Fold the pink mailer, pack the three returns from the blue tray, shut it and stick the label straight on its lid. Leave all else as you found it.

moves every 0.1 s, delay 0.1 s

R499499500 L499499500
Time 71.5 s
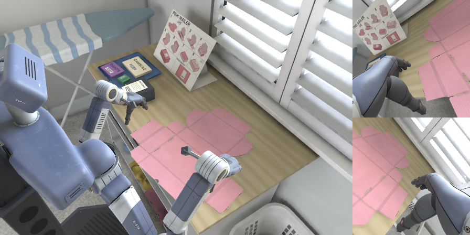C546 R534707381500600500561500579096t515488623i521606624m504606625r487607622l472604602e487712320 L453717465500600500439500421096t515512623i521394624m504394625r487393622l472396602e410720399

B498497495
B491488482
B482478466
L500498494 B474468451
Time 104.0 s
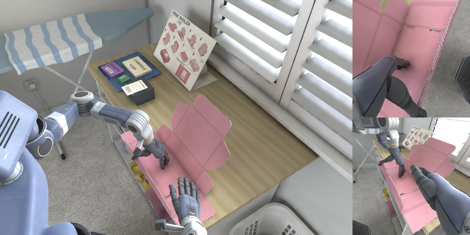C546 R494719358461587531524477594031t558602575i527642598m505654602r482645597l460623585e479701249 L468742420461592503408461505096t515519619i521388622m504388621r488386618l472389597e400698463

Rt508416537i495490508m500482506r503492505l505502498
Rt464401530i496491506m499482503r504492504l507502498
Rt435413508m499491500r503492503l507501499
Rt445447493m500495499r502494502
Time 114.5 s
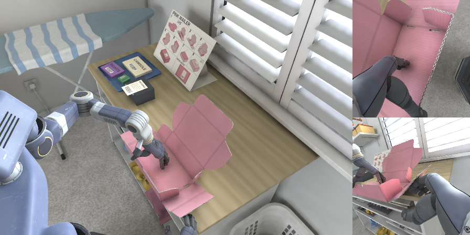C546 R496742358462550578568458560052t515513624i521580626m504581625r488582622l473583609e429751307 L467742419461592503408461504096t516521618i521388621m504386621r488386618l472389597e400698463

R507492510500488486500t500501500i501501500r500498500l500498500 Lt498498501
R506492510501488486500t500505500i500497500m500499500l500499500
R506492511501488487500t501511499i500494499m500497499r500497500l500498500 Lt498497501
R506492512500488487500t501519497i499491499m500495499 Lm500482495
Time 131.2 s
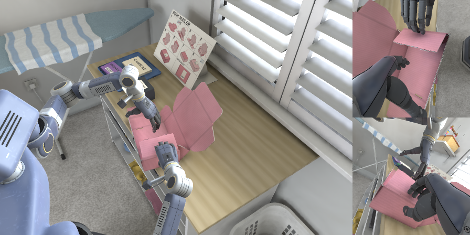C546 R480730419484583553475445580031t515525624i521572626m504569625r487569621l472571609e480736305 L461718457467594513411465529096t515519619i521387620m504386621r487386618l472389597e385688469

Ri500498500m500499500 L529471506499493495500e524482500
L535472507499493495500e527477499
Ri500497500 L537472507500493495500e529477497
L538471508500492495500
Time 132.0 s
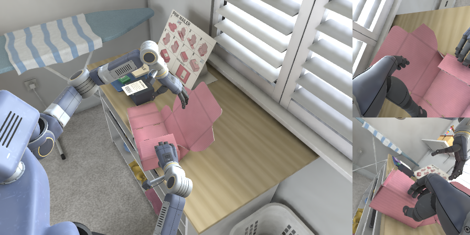C546 R480730419484583553475445580030t515525624i521571626m504568625r487569621l472571609e480736305 L493693463479598503403479508096t515519619i521387620m504386621r487386618l472389597e411670463

Ri501495499 L544483511500492494500e533480480
Ri500495499 L544490511500492494500
Ri500495499 L542499511500493495500
L540507510500494496500
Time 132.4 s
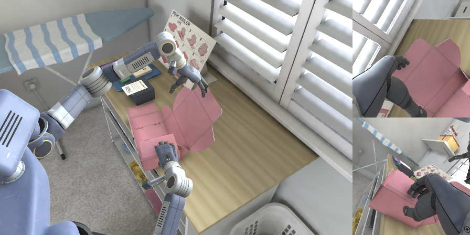C546 R480730419484583553475445580029t515525624i521571626m504568625r487569621l472571609e480736305 L513687467487599500401487496096t515519619i521387620m504386621r487386618l472389597e427663452

Ri500494499 L527518507501495496500
L511528502501497497500
Ri500494499 L489517498
Ri500493499 L471495491500499499500
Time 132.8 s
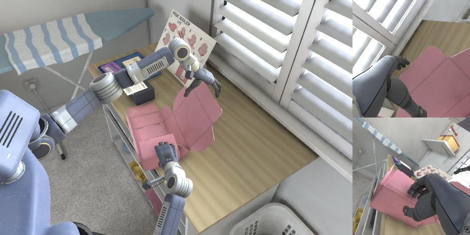C546 R480730419484583553475445580029t515525624i521570625m504568625r487569621l472571609e480736305 L523695469491600499401491490096t515519619i521387620m504386621r487386618l472389597e429667451

L462481487e464503526
L459479486e467498521
L459481486e468497517
L459482486i501502502
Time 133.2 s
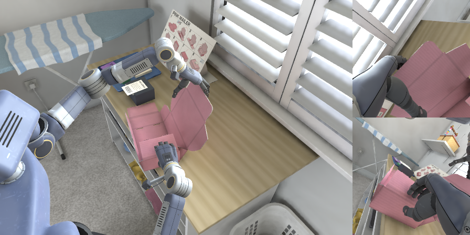C546 R480730419484583553475445580028t515525624i521568625m504568625r487569621l472571609e480736305 L507687464492600499401492489096t515519619i521386619m504386621r487386618l472389597e413668462

L458484485
Ri499495499 L457487484i500502501
L456491484e470500509
L457494485e467502508
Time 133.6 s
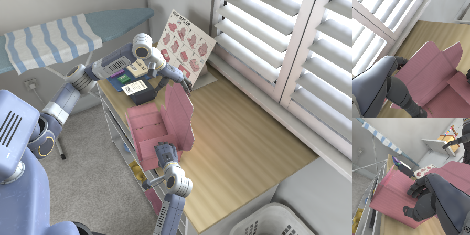C546 R480730419484583553475445580028t515525624i521568625m504568625r487569621l472571609e480736305 L488681458492600500401492489096t516520619i521388621m504386621r487386618l472389597e399668467

L471496489
Ri500496499
hold
Ri501498500 L501500499
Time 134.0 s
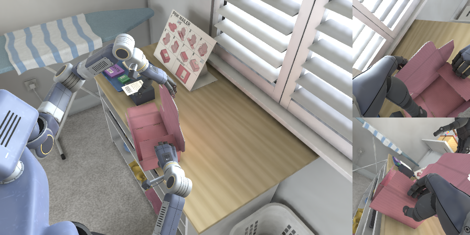C546 R480730419484583553475445580028t515525624i521567625m504568625r487569621l472571609e480736305 L478680455492600499401492489096t516520619i521388621m504386621r487386618l472389597e393669468

Li500500499
Ri500498500
R498507500i500498500
R497512503i500499500
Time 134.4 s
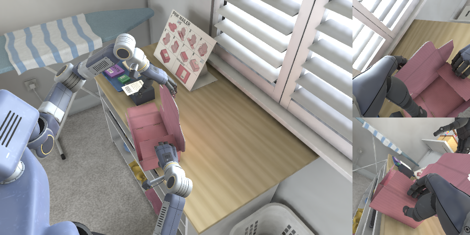C546 R480730419484583553475444579028t515525624i521567625m504568625r487569621l472571609e479736305 L478680454491600499401491489096t516519619i521388620m504386621r487386618l472389597e393669468

R496517505497500499500 Li501499500
R495521507492500498500
R495523509487500496500i500499500m500500501
R495526509481499495500 Li500501501
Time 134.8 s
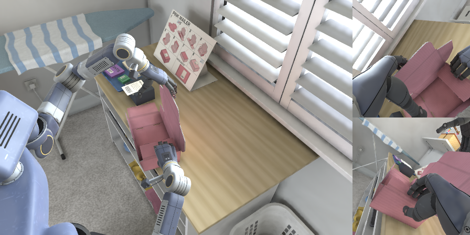C546 R480732421487586549475449583027t515525624i521568625m504567622r487569621l472571609e482734308 L478680454491600499401491489096t516519619i522386619m504386621r487386618l472389597e393669468

R495529509478499494500i500499500m500502504
R496527508477500494500m500500504
R498518503478500494500m500497501
R498517501479500494500t500505499i500497500m500497499r501500500l500497500
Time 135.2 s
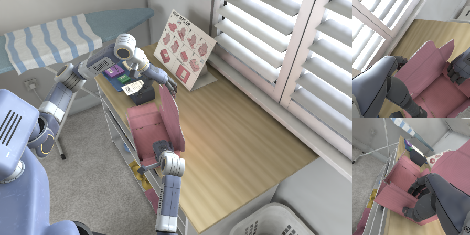C546 R478738424494597522471477593036t515522625i521572625m504575627r487571621l472571609e491724318 L478680455491600499401491489096t516520619i521387620m504386621r487386618l472389597e393669468

R498520500479500494500t500510498i499495499m500495498r501499500
R499522499478500494500e508476528
R500524498479500495500r500499500e505478526
R501526497482500496500t501512498
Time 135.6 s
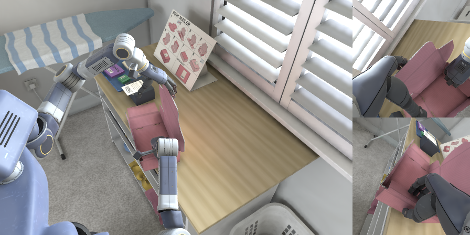C546 R477739426502600499470501596041t514519625i520573625m504576625r488572621l472568609e495713330 L478680454491600499401491489096t516520619i521387620m504386621r487386618l472389597e393669468

R501526494486500498500
R502526492492500500500
R502526491496500501500 Li499500500
R502527491497500501500 L501500500
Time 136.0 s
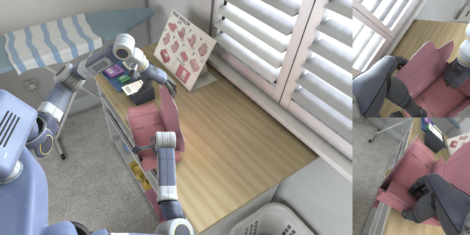C546 R477739426503600497470504595043t514517625i520573625m503575624r488571621l472568609e495712332 L478680454491600499401491489096t516520619i521387620m504386621r487386618l472389597e393669468

R502527490498500502500
R503526489498500502500
R503526489497500502500
R503525488497500502500
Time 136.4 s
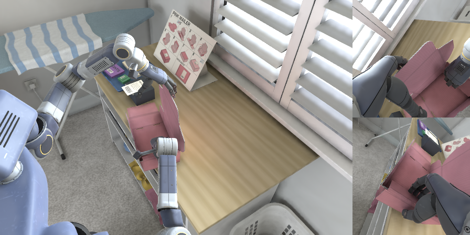C546 R477740426501600505470496595042t514518625i520575625m504577625r488573622l472568609e495716327 L478680455491600499401491489096t516520619i521387620m504386621r487386618l472389597e393669468

R504524487498500502500
R505522486498499502500r500499500
R505521487497500502500
R504521489495500501500r500498499
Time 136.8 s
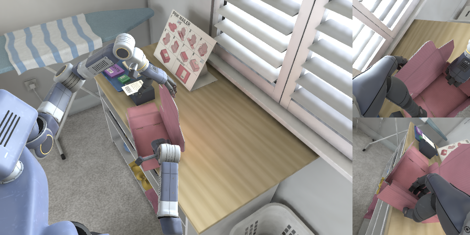C546 R478740424498599512469488594041t515524624i520579626m503581626r487577622l472568609e493720322 L478680455491600499401491489096t516520619i521387620m504386621r487386618l472389597e393669468

R503520490
Rr500498500 Li501500500
hold
hold
R501515496t500505499i500493499m500493499r500499500
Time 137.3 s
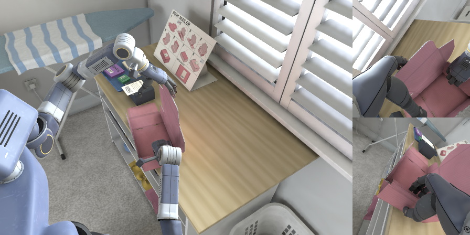C546 R478740424498599512469488594041t515524624i520580626m503581626r487578622l472568609e493720322 L478680455491600499401491489096t516520619i521386620m504386621r487386618l472389597e393669468

R500510499492500499500t500501500i500499500m500499500r500499500
R500505500492500499500t500501500
R500500501493501499500t500501500i500501501m500501501r500502500l500501500
R499496500t500501499i500501500m500502500l500502500
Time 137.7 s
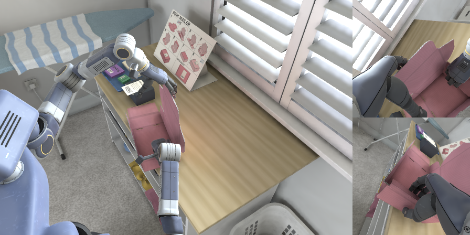C546 R478740424499600506469494595045t515521625i520580625m503582626r487577622l472568609e494717326 L478680455491600499401491489096t516520619i521386620m504386621r487386618l472389597e393669468

R499492500498500500500m500501500
R499490500500500501500t500499500i500503500m500504500r500503500l500504500
R499489499502500501500t500499500i500503500r500501500
R500489498507500502500m500503500r500501500
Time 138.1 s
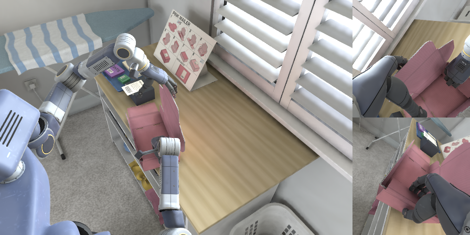C546 R478736425498600505470495595051t515519625i520584626m503586626r487580622l472572609e495715327 L478680455491600499401491489096t516520619i521386620m504386621r487386618l472389597e393669468

R500490498512500504500i501497500m501500499r500499500l500509500e498512483
R500492497515500505500t500501500
R501493496517500506500t500501500i500496500m500500499r500497500l500504500
R501494495517499506500i500495500
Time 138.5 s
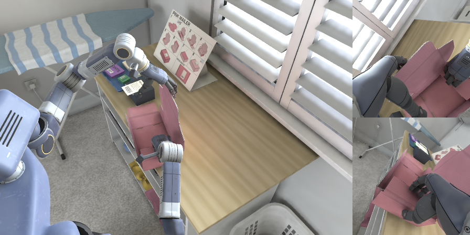C546 R478732425493597524470475592053t515516625i521583626m504586625r487580622l472581609e492723319 L478680455491600499401491489096t516520619i521386620m504386621r487386618l472389597e393669468

R501496495517500506500t500501500r500497500l500497500
R501497494517500506500i500495500
R501499493516500505500t501505499i500498499m500499500r500501500l500501500
R502500494515500505500t501509499i500497500m500498500r500501500
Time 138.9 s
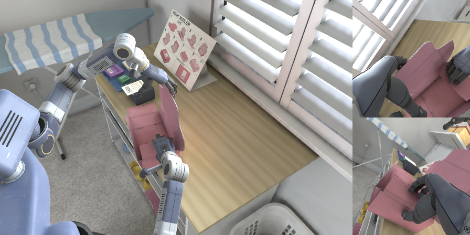C546 R478730424484586548473450582052t515516625i521578626m504587625r487577622l472578609e482734310 L478680455491600499401491489096t516520619i521386620m504386621r487386618l472389597e393669468

R502500494513500504500i500498500m500497500l500501500
R501501494512500504500t500507499i500498500r500499500l500499500
R500501494512500504500t500506499i500497499m500497500r500498500l500498500
R501502494511500504500t500506499m500497500r500497500l500497500
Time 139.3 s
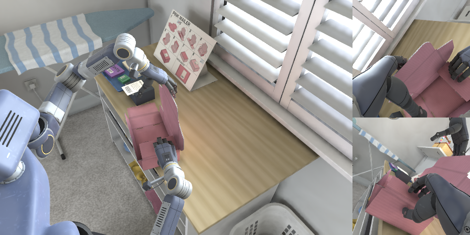C546 R479730422479574565478432570043t515522624i521575625m504584625r487577622l472579609e471742306 L478680455491600499401491489096t516520619i521386620m504386621r487386618l472389597e393669468

R501502495510500504500i500498500
R501503496510500503500i500498501m500498500r500498500l500498500
R500502496508500502500t500503500i500498500m500498500r500498500l500498500
Rt500503500i500498500m500498500r500498500
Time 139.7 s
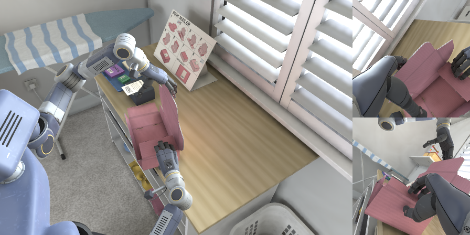C546 R479730421476561575481421558036t516526623i521572625m504581625r487574622l472576609e463745305 L478680455491600499401491489096t516520619i521386620m504386621r487386618l472389597e393669468

Rt500504500i500498500m500498500r500498500l500498500
R499499499500500500500i500498500m500498500r500498500l500498500
Rt500504500i500498500m500498500r500498500l500498500
R500499499t500504499i500497500m500498500r500498500l500498500
R501499499501500500500t500505499m500498500r500498500l500498500
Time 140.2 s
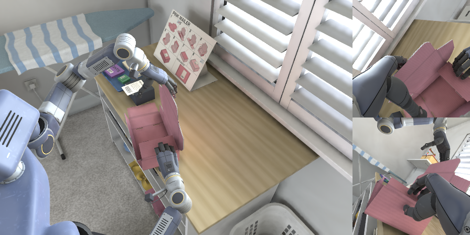C546 R479730420476560576482420557031t516528624i521570625m504578625r487571622l472573609e463746305 L478680455491600499401491489096t516520619i521386620m504386621r487386618l472389597e393669468

R501500498504500501500i500497500m500498500r500498500l500498500
R500502497507500502500t500504499r500498500l500498500
R500505497506500502500t500504499i500498499m500498499
R499507498i500498499r500499500l500498500
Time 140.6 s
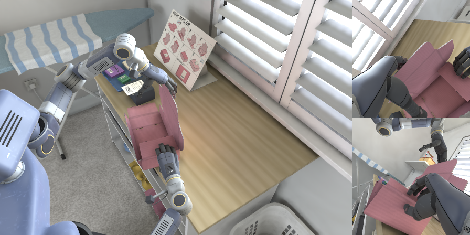C546 R480731420475554580483416552026t516531623i521568625m504576625r488569622l472571609e460747304 L478680455491600499401491489096t516520619i521386620m504386621r487386618l472389597e393669468

R499508499m500499500r500499500
R499509500
R499507500i500497500
R499505500i500494499r500498499
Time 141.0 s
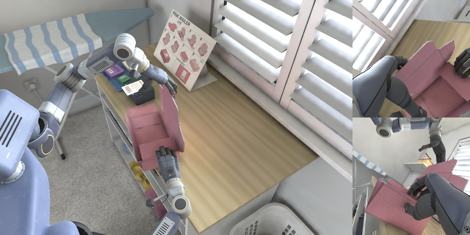C546 R480733419475553581484415550024t516534622i521570625m504575625r487568622l472569609e458747304 L478680455491600499401491489096t516520619i521386620m504386621r487386618l472389597e393669468

Rt500499501r500498499
Rt500500501i500495499
Rt500501500r500499500
hold
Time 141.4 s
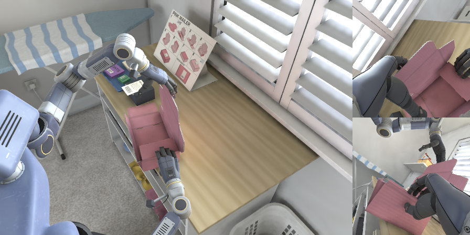C546 R480734419475552581484415550024t516534623i521571625m504575625r487569622l472569609e458747304 L478680455491600499401491489096t516520619i521386620m504386621r487386618l472389597e393669468

R498506501496500499500
R496509501492500497500
R495511502487500496500r500498499
R495511504483500495500r500498499
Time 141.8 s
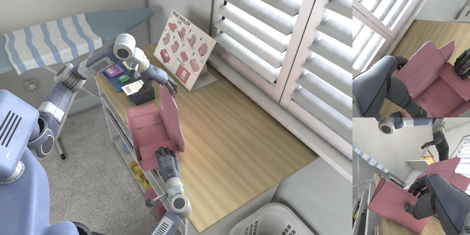C546 R480735419477561576482421558025t516534623i521574626m504575625r487573622l472569609e460747304 L478680455491600499401491489096t516520619i521386620m504386621r487386618l472389597e393669468

R495510504481500494500i500491499m500499500r501498499
R496511505480500494500t500502500r501498500
R496512506479499494500t500503499i500488498r501498500
R496513506478499494500r500498500e534481511
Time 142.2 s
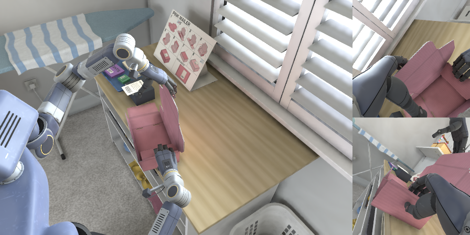C546 R479736420483580558476439576026t516535623i521576626m504576625r488575622l472569609e472741306 L478680454491600499401491489096t516520619i521386620m504386621r487386618l472389597e393669468

R497514506478500494500e533478514 Li499501500
R497516506478500494500t500499500i499489499r500498500
R497519505478500494500i499490499
R497523504477500493500
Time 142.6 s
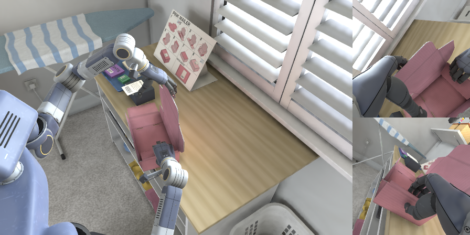C546 R478736422490593536472463589030t515532623i521576625m504578625r487574622l472569609e485732313 L478680454491600499401491489096t516520619i521387620m504386621r487386618l472389597e393669468

R497526505476501493500
R496527507476501494500 Li501500500
R497528505475501494500
R499530501474501493500
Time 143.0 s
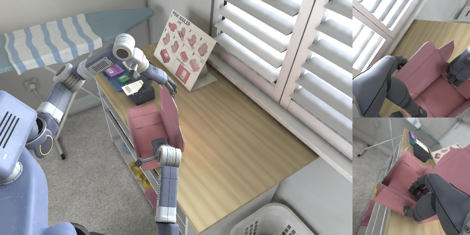C546 R477736425498599512471488595039t514523624i521577625m504578624r487575622l472569609e492720325 L478680454491600499401491489096t516520619i521387620m504386621r487386618l472389597e393669468

R500532498477501494500
R500535497480500496500
R501536495
R501536493490500499500 Li500501501
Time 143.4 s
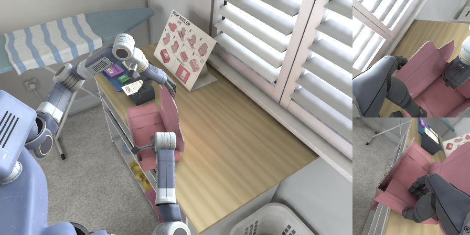C546 R477736426502600498471503596045t514517625i521577625m504576622r487573621l472569609e494714333 L478680454491600499401491489096t516520619i522387620m504386621r487386618l472389597e393669468

R502501501500500500500 L502501501
Li499501501
hold
Rt501519497i500493499m500499500r500499500
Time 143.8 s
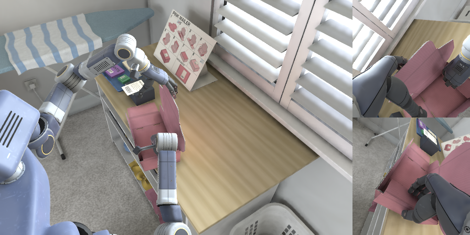C546 R478736427501600500471500596044t514516625i521574626m504576625r488573622l472569609e493715332 L479680455491600499401491489096t516520619i521387620m504386621r487386618l472389597e394669468

R498503499
Li500500499
R500500499500500500500
hold
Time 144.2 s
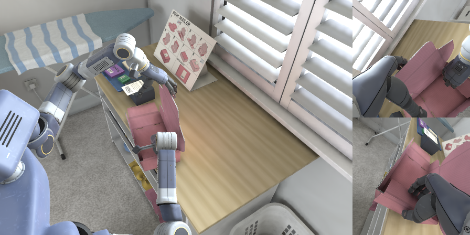C546 R478736427502600500471500596044t514517625i521575626m504577625r488572622l472569609e493715332 L478680455491600499401491489096t516520619i521387620m504386621r487386618l472389597e393669468

R499500500
hold
hold
R499499499500500500500
hold
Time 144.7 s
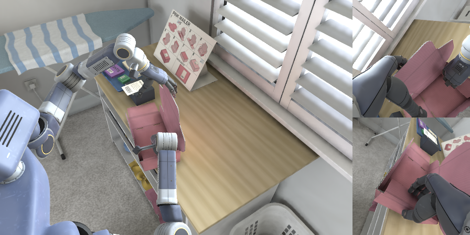C546 R478736426501600500471500596043t514517625i521575626m504577625r488572622l472569609e493715332 L478680455491600499401491489096t516520619i521387619m504386621r487386618l472389597e393669468

R500500500
hold
R499499499500500500500
hold
Rt502517497i500491499m500496499r500499500
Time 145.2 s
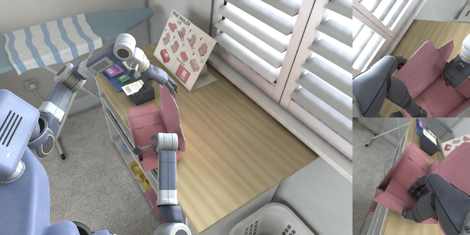C546 R478736426501600501471499596043t515518625i521575626m504577625r488572622l472569609e493715331 L478680455491600499401491489096t516520619i521387619m504386621r487386618l472389597e393669468

hold
R499500500 L500497499t500497501i500503502m500503501r500503501l500503502
R499502501498500500500 L503488500t500494502i500501500m500502500
R498504501496500501500 L505479501t500485504i500505502m500504501r500504503l500504503
R498503501496500502500 L503479501t500472505i500511503m500507501r500503502
